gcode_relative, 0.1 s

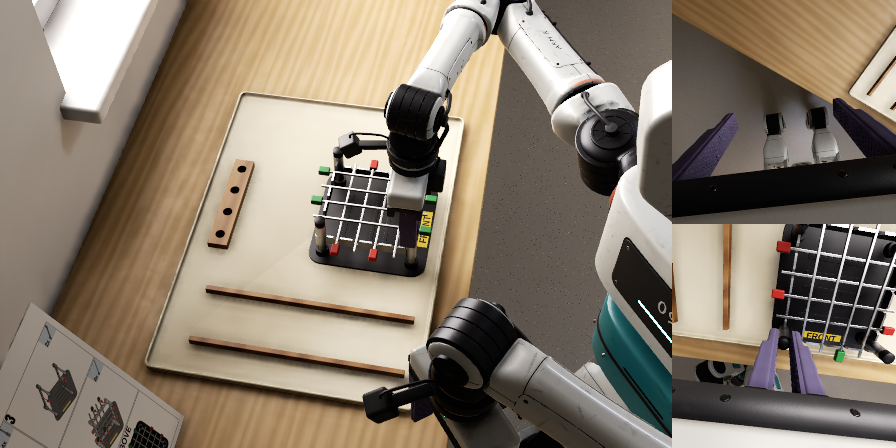R 272 -374 90, 0 0 -100, -61 -79 0, 16. L 441 25 263, 0 0 -100, 0 -100 0, 128. Camera 704 362 1260, -24 -55 -80, -90 44 -4

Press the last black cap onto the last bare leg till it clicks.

T1 G91 G1 X0.7 Y-0.1 Z-2.0 A0.0 B0.0 C0.0 S0.1
